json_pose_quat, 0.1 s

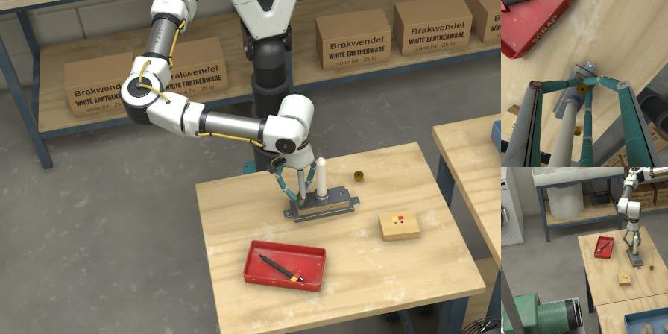R 498 -68 59, 0 0 -100, -99 11 0, 16, tips 0 -16 198, 10 -2 197, -7 15 198. Camera 1693 -390 1519, -67 11 -73, 26 96 -8
{"arm": {"position": [0.498, -0.068, 0.059], "rotation": [0.002, 0.667, -0.745, 0.001], "gripper": 0.016, "thumb": [0.000, -0.016, 0.198], "index": [0.010, -0.002, 0.197], "middle": [-0.007, 0.015, 0.198]}}

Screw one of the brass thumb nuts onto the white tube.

{"arm": {"position": [0.500, -0.064, 0.061], "rotation": [0.000, 0.667, -0.745, 0.000], "gripper": 0.001, "thumb": [0.000, -0.001, 0.193], "index": [-0.012, 0.007, 0.191], "middle": [0.002, -0.016, 0.189]}}
